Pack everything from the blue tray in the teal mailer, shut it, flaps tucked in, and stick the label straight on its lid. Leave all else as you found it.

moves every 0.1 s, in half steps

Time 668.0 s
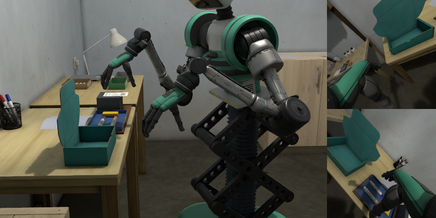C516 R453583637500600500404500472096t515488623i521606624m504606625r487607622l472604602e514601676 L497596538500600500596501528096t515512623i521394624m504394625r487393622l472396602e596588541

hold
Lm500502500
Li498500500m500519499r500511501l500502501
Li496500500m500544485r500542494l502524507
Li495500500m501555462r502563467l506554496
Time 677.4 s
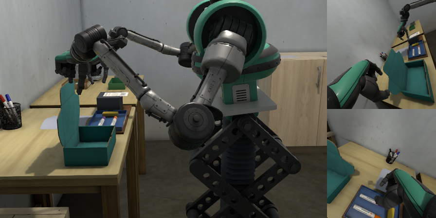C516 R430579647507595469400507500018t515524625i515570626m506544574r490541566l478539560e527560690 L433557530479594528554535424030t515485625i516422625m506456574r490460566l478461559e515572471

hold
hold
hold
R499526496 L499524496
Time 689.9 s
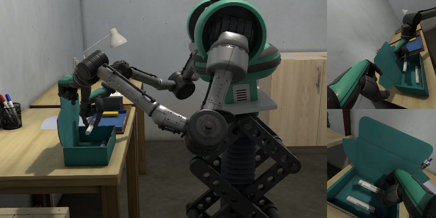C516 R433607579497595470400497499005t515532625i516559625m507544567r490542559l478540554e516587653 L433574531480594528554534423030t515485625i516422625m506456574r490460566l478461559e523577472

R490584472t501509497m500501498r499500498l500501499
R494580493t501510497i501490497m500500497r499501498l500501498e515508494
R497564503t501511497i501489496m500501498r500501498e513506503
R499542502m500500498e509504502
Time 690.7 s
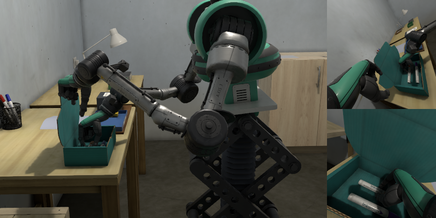C516 R431625575496595469400495499005t516532624i516559626m507545563r490543556l478541551e519589650 L433574531480594528554534423030t515485625i516422625m506456574r490460566l478461559e523577472

Rt500504499m500499503l501499502
hold
Rt500502499i500498499m499500500l499500500
R500498500t500499500i500501500m500501499r500500499l500501499
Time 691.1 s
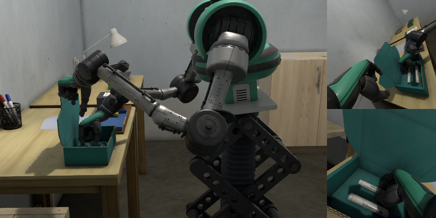C516 R431625575496595469400496499005t516531624i516559626m506544566r490542559l478541553e519589650 L433574531480594528554534423030t515485625i516422625m506456574r490460566l478461559e523577472

R500496500
R500494500t500498500i500502500
R506472500t500498500i499502500m500500499
R516442500t500496500i499505500m500499500
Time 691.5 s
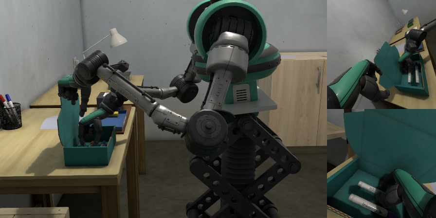C516 R432621575496595469400495499009t516529624i516562626m507545565r490542558l479541552e519589650 L433575531480594528554534423030t515485625i516422625m506456574r490460566l478461559e523577472

R524414506501498502500t500491500i499510500m500500502r500500503l500498502
R529400515502494501500t500487500i500515500m500499507r500500504l500499503
R523414548505482503500t500489500i500513500r500499503
R514442583508468506500m499500506r500500502l501498503
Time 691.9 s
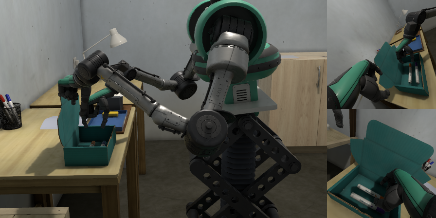C516 R437604581496596471401493491029t515516624i515577626m507544571r490541561l478540555e518587655 L433574531480594528554534424030t515485625i516422625m506456574r490460566l478461559e523577472

R507472608510458508500r500500502l501498503e519442615
R503490617511454509500m500500502
R500498620509452510500r499500502l500500502
R499500618509452510500r499500502
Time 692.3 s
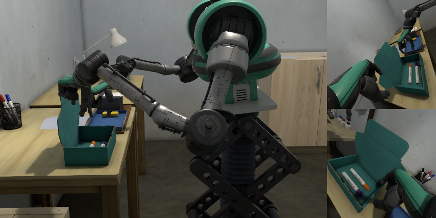C516 R438602605498597477410488459031t515515624i515579626m506544574r490541564l479538558e524574678 L433574531480594528554534423030t515485625i516422625m506456574r490460566l478461559e523577472

R499498618509454510500
R499498618511454509500r500499501l500501501
R499498618511454509500r500499501
R499498618509454510500
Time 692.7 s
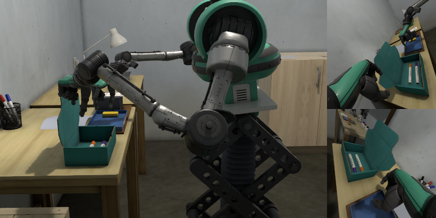C516 R438601630496599484428486432031t515515624i515579626m506544574r490541565l479539559e529557692 L433574531480594528554534423030t515485625i516422625m506456574r490460566l478461559e523577472

R500500616509452510500
R500498616509452512500r500500501
R500498616511452511500
R501498618511452509500
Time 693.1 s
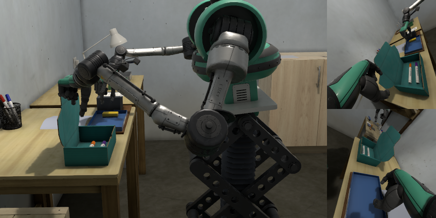C516 R438601651493599488451487414031t515515624i515579626m506544574r490540566l478539560e531552695 L433574531480594528554534423030t515485625i516422625m506456574r490460566l478461559e523577472

R500506616511452509500
R499520612511450511500
R498544585511452511500
R497570551510458508500
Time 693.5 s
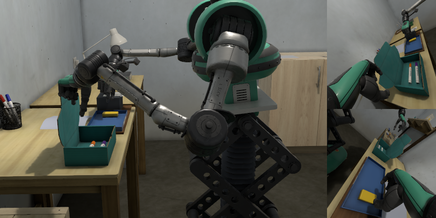C516 R438607675488599492487491401031t515515624i515579626m506544574r490540566l478539560e525554692 L433574531480594528554534423030t515485625i516422625m506456574r490460566l478461559e523577472

R498576521510470506500
R497560505507480504500
R500534500
R499514498502496501500
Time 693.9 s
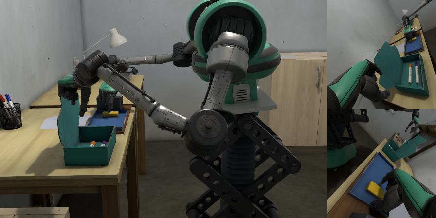C516 R437617677486599495499494400031t515515624i515579626m506544574r490540566l478539560e520559688 L433574531480594528554534423030t515485625i516422625m506456574r490460566l478461559e523577472

hold
hold
R497510497t500501500i500498500
R496522493500498500500t500505500i500494500
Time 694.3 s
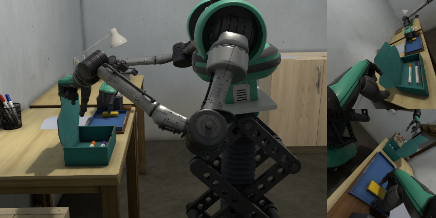C516 R437619676486599495500495400030t516515624i515578626m506544574r490540566l478539560e520559688 L433574531480594528554534423030t515485625i516422625m506456574r490460566l478461559e523577472

R496526493
R499522496t500505500i500494500
R500512500t500504500i500494500
Rt500504500i500494500
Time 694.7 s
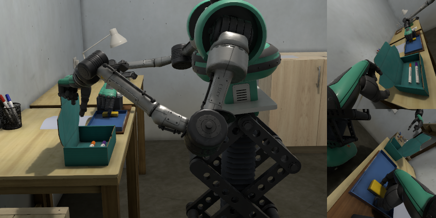C516 R436623676486599495501495400021t515521624i515570626m506544574r490540566l478539560e518561686 L433574531480594528554534423030t515485625i516422625m506456574r490460566l478461559e523577472

Rt500504500i500494500m500500501
Rt500505500i500494500
Rt500503500i500496499
Rt500507499i501492498m500500498r500500498l500500498
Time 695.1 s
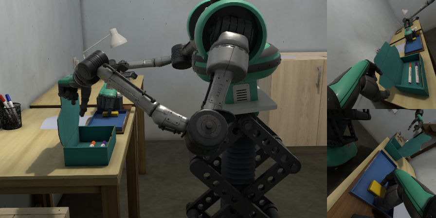C516 R436623676486599495501495400019t515521625i515567626m507544574r490540566l478539560e518561686 L433574531480594528554534423030t515485625i516422625m506456574r490460566l478461559e523577472

R500498500t501512497i502488496m500500497r500500497l501500497
R500476500m500500497
R501450496t501514497i501487497m500500497r500500497l501501497
R502422483i501488497m500500497r500500497
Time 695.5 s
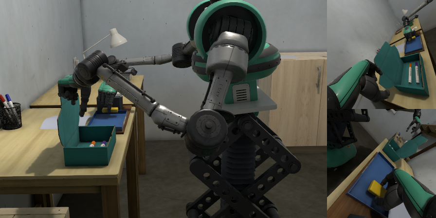C516 R436616675486599495501495400018t515522624i515566626m507544571r490540562l479540556e519560687 L433575531480594528554534423030t515485625i516422625m506456574r490460566l478461559e523577472

R503412466m500500497l500500498
R504422437t500509499i501491498m500500497r500500497l500500498
R504444410t501511498i502490497m500500497l500500498e509490510
R504470393t500510498i501491498m500500497r500501497l500501498e502500501
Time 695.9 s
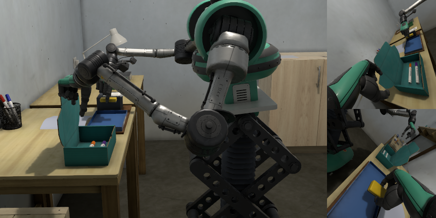C516 R437602661486599495501495400018t515522625i515566626m507544567r490540559l478540553e522556690 L433575531480594528554534423030t515485625i516422625m506456574r490460566l478461559e523577472

R504488387t501512498i502490498m500500497l500501498
R504498385t501510498i501491498m500500497r500501498
R503500383t501509499i501492498m500501498r500501499l500501499
R504498385t501507499i501493498r500502499
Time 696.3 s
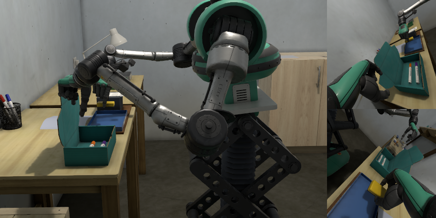C516 R437601637486599495501495400018t515522625i515566626m507544563r490542557l478542552e520560688 L433574531480594528554534423030t515485625i516422625m506456574r490460566l478461559e523577472

R504498385m500500501r500501501l501500501
R504500385t500507499m500500502
R504498385m500500503r500499502l501499502
R506498384
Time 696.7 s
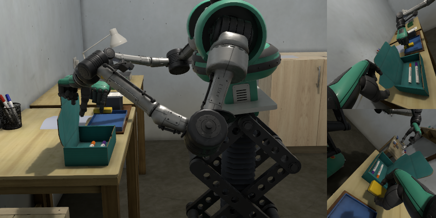C516 R438601613486599495501495400019t515522625i515566626m507544566r490542559l479541553e514566680 L433574531480594528554534423030t515485625i516422625m506456574r490460566l478461559e523577472

R504498385
R504500385500498500500
R504504387t501509498i501492498
R502522392t501510498i501491498m500500499r500501499l500500499
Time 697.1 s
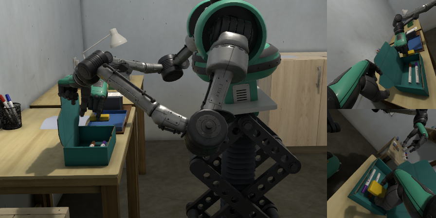C516 R439602590487599495502495400019t515522625i515566626m507545566r490542559l479541553e505571669 L433574531480594528554534423030t515485625i516422625m506456574r490460566l478461559e523577472

R497544405t501511498i501490498m500500498r500501498l500501498
R494566439t501512498i501488497m500500497
R491578474t501513497i501487496r499501498
R491572496l500500499
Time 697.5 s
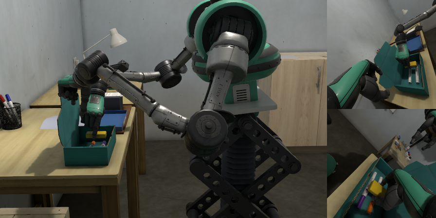C516 R437616579487599495502495400018t515522624i515566625m507545563r490543557l478542552e502575659 L433574531480594528554534423030t515485625i516422625m506456574r490460566l478461559e523577472

R494552502i502487497
R496526501
Rt501509498i502491498
Rt500506499i501494498m500500501l500500501
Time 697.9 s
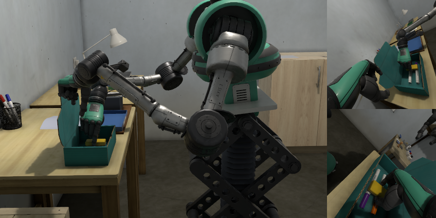C516 R436621579487599495502495400018t515522624i515566626m507544563r490543556l478542551e503577658 L433574531480594528554534423030t515485625i516422625m506456574r490460566l478461559e523577472

Rm500500502r500499501
Rr500499502l501499502
Rt501507499m500500502
hold
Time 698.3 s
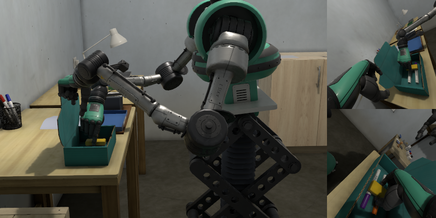C516 R436621579487599495502495400019t515522624i515567625m507544565r490542558l478541553e503577658 L433574531480594528554534423030t515485625i516422625m506456574r490460566l478461559e523577472

hold
Rt500505499i500496499 L497496503501490498500t500499500i500501500
R500496500t500501500i500499500 L491492506502478493500
Rt500499500i500501500 L488490509504472491500
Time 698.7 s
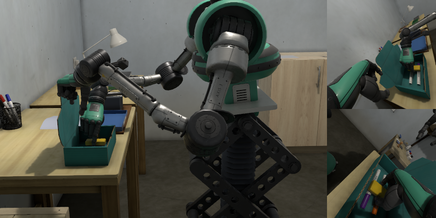C516 R436620579487599495502495400020t515521624i515568625m507544566r490542558l478541553e503577658 L432574532480594527563533429029t515484625i516423625m506456574r490460566l478461559e523577472

R500490500t500498500i500501500 L488488508504472491500
R501464502500502500500t500498500i500502500m500500499 L488490508504470491500
R501430502498506499500t500497500i500502500 L488488509504468491500
R502404508496520495500t500494500i500508500m500500502r500499502l500500501 L486488510506466490500
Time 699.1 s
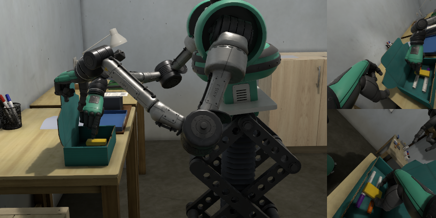C516 R436611579487599494499494400024t515518624i515570625m507544565r490542559l478541553e503576659 L429571533481595526578530446029t515484625i516423625m506456574r490460566l478461559e521577474

R504392514497536488500t500497500m500499505r500498503 L486488510505466488500
R504392522496550485500m499500506r500498504l500500502 L486488510503466489500
R502398522493556481500i500502500m499500505 L486486510503466489500
R502404524493560481500m500500504r500500502l501498503 L486488510504464491500
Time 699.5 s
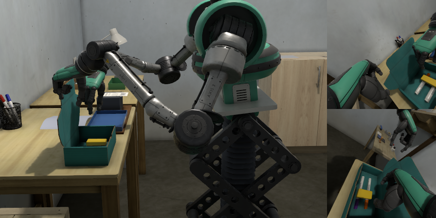C516 R437590583496600493464492407029t515516624i515577625m506544572r490540563l478540555e502572664 L427569535483595524591525467029t515484625i516423625m506456574r490460566l478461559e516578477

R502404524493560481500r500500502l501498503 L486488510503464489500
R501410525493562481500r500500502l501499503 L486488510505466488500
R496416524493562483500m500500501r500500502 L486488508505466488500
R492428523494562485500l500500502 L486490508503466489500
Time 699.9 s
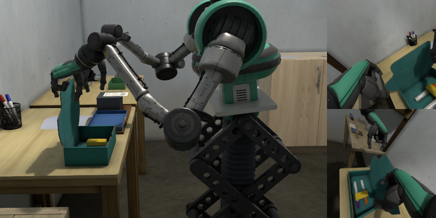C516 R437574588503599489431494428029t515516624i515577625m507544574r490540565l479539558e500568666 L424567537485596524598518489029t515484625i516423625m506456574r490460566l478461559e510578483

R485438523494562485500 L484488509503466489500
R481452522492562488500 L484488511503466489500
R475462523493562489500r500500501 L486488510503466489500
R471472522495562491500 L486488510503466489500
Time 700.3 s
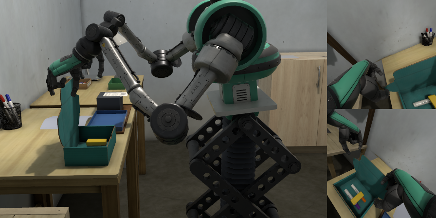C516 R434563592506598482407499464029t515516624i515577625m507544574r490540566l478539560e496565664 L421565539487596523599511513029t515484625i516423625m506456574r490460566l478461559e503576489

R469480523495562491500 L486488510505466488500
R465488522496562493500 L486488510505466488500
R460496521496562495500 L486488508503466489500
R458500520496562495500 L486490510503468489500
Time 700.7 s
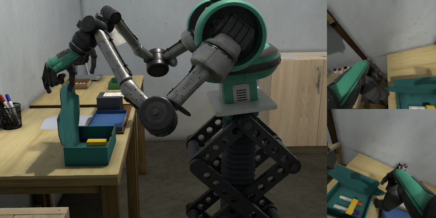C516 R425560597502597477401505513029t515516624i515577625m507544574r490540566l478539560e491563660 L418562541489597523592501540029t515484625i516423625m506456574r490460566l478461559e495573497

R460504519496562495500e479488475 L488490509504470491500
R462504519497558497500 L489492507504474491500
R465502518497552497500 L489492505502476493500
R471502514499544496500 L489492507502478493500
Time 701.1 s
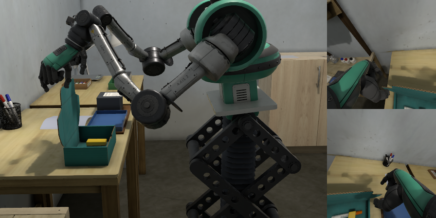C516 R417561601495597475414509550029t515516624i515577625m507544574r490540566l478539560e487561655 L415561542490597523583495556029t515484625i516423625m506456574r490460566l478461559e490570503

R478502510499534498500 L492492508502480493500e475472501
R489500505500520500500 L495494504501486496500e482474486
R497500503
R500498500500500500500
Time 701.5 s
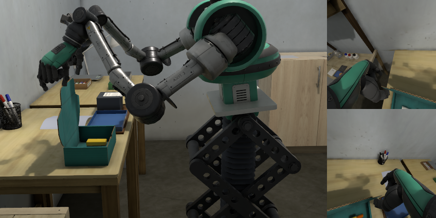C516 R415561602493597476421509560029t515516624i515577625m507544574r490540566l478539560e485560652 L414560543491597523577492563029t515484625i516423625m506456574r490460566l478461559e487566503

hold
hold
hold
R502524499494506493500 L502524499506496492500
R502550501488512485500 L502548499513490486500
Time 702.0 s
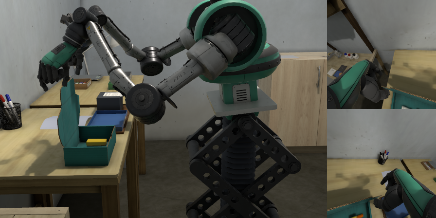C516 R415562602493597475421510560029t515516624i515577625m507544574r490540566l478539560e485561651 L415560543491597524577492563029t515484625i516423625m506456574r490460566l478461559e487567503

R504572501484516479500 L504570499518484481500
R502578501482520480500 L503576497519480480500
R503574503483526482500 L505574495518474483500
R505562505486528485500e519524495 L505562496517472485500e518520499
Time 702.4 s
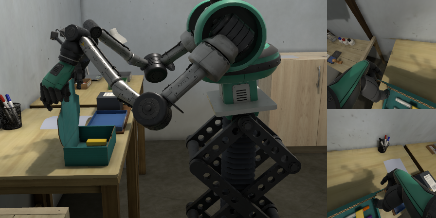C516 R416578602503593463434530569029t515516624i515577625m507544574r490540566l478539560e489568649 L416576543501593537565472571029t515484625i516423625m506456574r490460566l478461559e492573506

R505546505489524491500 L505548496512476491500e512510491
R503534503492520494500 L503534495509480494500e508504490
R503518503494524493500 L503520497507476494500e502502501
R503508503494532493500 L501506496507468494500e494490493
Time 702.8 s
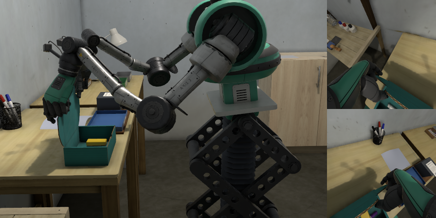C516 R417585603501590456448538577029t515516624i515577625m507544574r490540566l478539560e492571648 L416584543499590544550463578029t515484625i516423625m506456574r490460566l478461559e494575504

R505502505494536493500 L503500497506464492500e485472467
R507502502494538493500e493490504 L507500496506464492500e480460448
R509500502494538493500e486472531 L511502495506462492500e481458447
R512500505494540493500e482460542 L514502496506460492500e486460456
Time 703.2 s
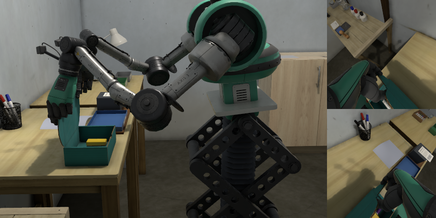C516 R418586603493588453472543586029t515516624i515577625m507544574r490540566l478539560e490569649 L417584542492588546526457586029t515484625i516423625m506456574r490460566l478461559e490568496

R514502505494540491500e485460537 L515500500506460492500e487462466
R513502503494540491500e487464528 L513500501506460492500i499499500e489466474
R514502498494540491500i500501500e487468520 L513500503506460492500e488470480
R513502494494538491500t502502500e488472516 L514502505506460492500e489474484
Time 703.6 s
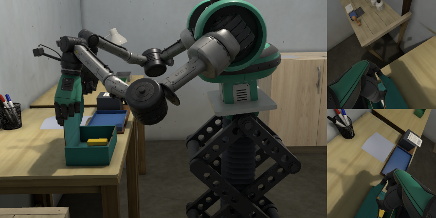C516 R420586603484587453499548588030t513515624i515576625m507544574r490540566l478539560e488561655 L419585542482587546499453588029t513484624i516423625m506456574r490460566l478461559e488561491

R516502491494536491500t503502500e488476509 L515502508506464492500t503499500e491478490
R517500487494534493500e491482505 L516502514507468494500e493482496
R517500479496524495500t504501500e491488498 L516500522505476495500t504500500e492488502
R515500473497514497500i499500500e492492492 L516500527503486497500i498500500e492492508
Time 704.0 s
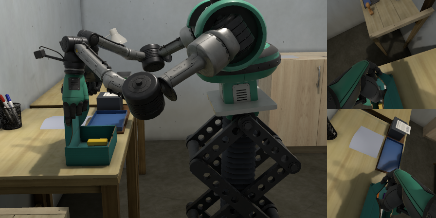C516 R423586601477586454521550584028t515518624i516579625m507544574r490540566l478539560e486557657 L422585544475586545477450584029t514482624i515421626m506456574r490460566l478461559e486557489

R512500470e493496489 L512500530501494498500e491496513
R511500470t502498501e492498488 L508500531i499503500e492498515
R507500471t500501500i500498500e492500486 L506500529t500499500i500503500e492498515
R504500476t499506499i501494499m500500499r500501499l501501499e494498487 L504498524t499491499i502510499m500500499r500500499l501500499
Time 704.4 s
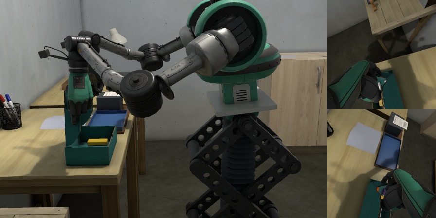C516 R425586596477586454524550583031t517517625i515581626m507544574r490540566l478539560e484557655 L424585549475586544474450583030t517483624i514419626m506456574r490460566l478461559e485556491

R502498485t499511498i501489499m500500497r500500497l501500497 L502498516t500482497i503519497m500500497r500500497l501500497
R500500494t499511498i501488499l501500497 L500500506t501478495i503524495m500500497
R493500506t499494501i499498501m500500501r500500501l500500501 L494500493t499509501i500498500m500500502r500500502l500500502
R488498518l500500502 L488498480501502502500i498489502m500500502r500500502l500500502
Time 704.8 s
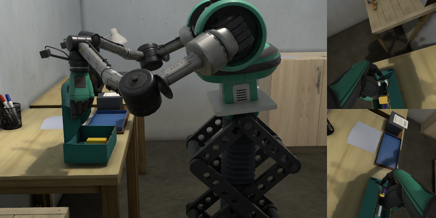C516 R425587594477586454524551583017t516527623i516574625m507544572r490540564l479539557e484556654 L425585551475586544474450583004t517465621i517435623m506456571r490460563l479461557e484556492

R484496531501488502500i499503500 L485498467499512502500i498485502m500500502r500500502
R484498540503480503500 L485498461497520503500i499493501m500500501l500500501
R488498530503484503500 L490498472499516502500
Li500502500
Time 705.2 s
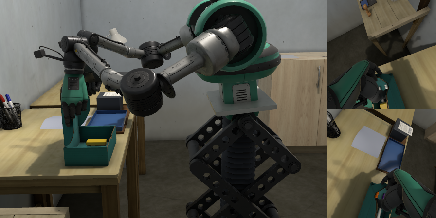C516 R422586601480586453516550585029t515517625i515577625m507544574r490540566l479539559e485555658 L422585544478586545482451585031t515483624i514419626m506457574r490460566l479461559e486555488

Li500504500
hold
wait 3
L501500502
hold
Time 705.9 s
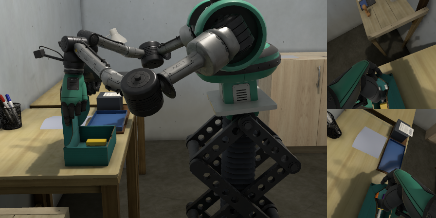C516 R422586601480586453515550585029t515517625i515578625m507544574r490540566l479539559e485555658 L421585544478586546484450585030t515484624i515422626m506457574r490460566l479461560e486555488

Li501501499
Li501502499
hold
R498500501501490502500t500507500i500494500 L500498500499508502500t500497500i500503500
R495498504504474505500t500512500i500489500 L497496497497520503500t501486498i501513498m500500498r500499499l500500498
R491496506506460509500t500513500i500488500 L493496496495530505500t502474494i502525494m500500497r500500497l501500497
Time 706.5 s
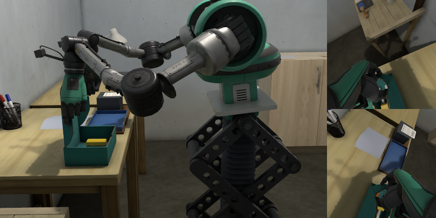C516 R422586601482586452507549587021t515522625i515572625m507544574r490540566l479539559e485554659 L421585544480586546490451587023t515480624i516427625m506456574r490460565l478461559e486554487

R489494507509450510500t500505500i501493500 L490494494494538508500t500502500i500498500m500500501r500500501l501500500
R489490505509442512500t500505499i501494499m500500499r500500499 L490494494492544508500i498488503m500500502l500500502
R489488507512440513500t500501500i500498500m499500500r501500500 L490492492492546508500t499516503i498484503r500500502l500500502
R489484505514442515500i500499500r500500501e503476526 L490492492492546508500t499506501i499495501
